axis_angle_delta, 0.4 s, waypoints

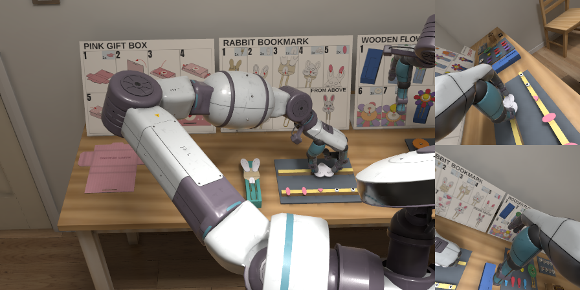R 704 -51 293, 0 0 -100, 100 0 0, 119, tips 21 -14 152, 30 130 154, 6 130 155. L 649 100 40, 0 0 -100, -19 98 0, 21, tips 21 -29 153, 22 -86 155, 9 -54 93. Base. Camera -373 231 1049, 72 13 -68, 17 -99 -1

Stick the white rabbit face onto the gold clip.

right position: 0.0 0.0 0.0
left position: 0.0 0.0 -0.1; rotation: -0.70 0.71 0.00 0.1; gripper: 0.4; thumb: 0.1 -0.7 -0.1; index: 0.1 0.9 -0.1; middle: 0.0 0.0 -0.2
base: 0.0 0.0 0.0
